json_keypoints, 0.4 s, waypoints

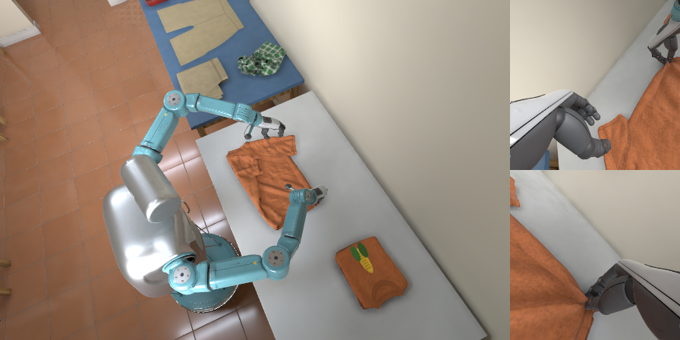R 696 -142 817, 0 0 -100, 100 5 0, 0, tips 14 40 125, 22 49 125, 7 52 126. L 664 175 953, 5 -2 -100, -95 31 -5, 39, tips 15 -20 124, 21 -74 125, 4 -74 125. Base. Camera 347 -535 2118, 12 46 -88, 87 -47 -12
{"right": {"points": [695.6, -142.8, 937.2, 685.8, -142.9, 817.2, 705.8, -141.9, 817.3], "thumb": [13.8, 39.5, 125.1], "index": [22.0, 49.4, 125.4], "middle": [6.9, 52.2, 126.3]}, "left": {"points": [657.6, 177.4, 1073.0, 635.8, 184.6, 951.6, 691.7, 166.1, 954.8], "thumb": [15.4, -19.9, 124.1], "index": [21.3, -73.8, 125.3], "middle": [3.8, -74.0, 125.1]}, "base": [0.0, 0.0, 0.000]}

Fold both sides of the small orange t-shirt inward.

{"right": {"points": [695.8, -143.0, 936.4, 685.9, -143.1, 816.4, 705.9, -142.1, 816.4], "thumb": [20.4, 79.9, 102.7], "index": [17.1, 22.7, 110.6], "middle": [4.8, 37.7, 118.1]}, "left": {"points": [657.4, 176.9, 1072.3, 635.6, 184.1, 950.9, 691.5, 165.6, 954.0], "thumb": [15.1, -20.1, 124.1], "index": [21.3, -73.2, 125.2], "middle": [3.9, -74.0, 125.0]}}
